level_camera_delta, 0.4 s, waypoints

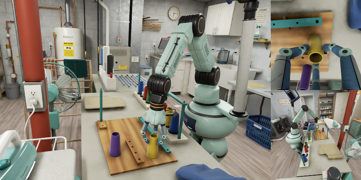R 104 433 686, 0 100 1, -24 1 -97, 39, tips 0 -27 146, 25 14 146, -23 14 147. Base. Camera 525, 2 29 96, 100 -5 0

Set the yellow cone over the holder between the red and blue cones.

R499498500499501500481t500508497i489494496m512493496 B500500500
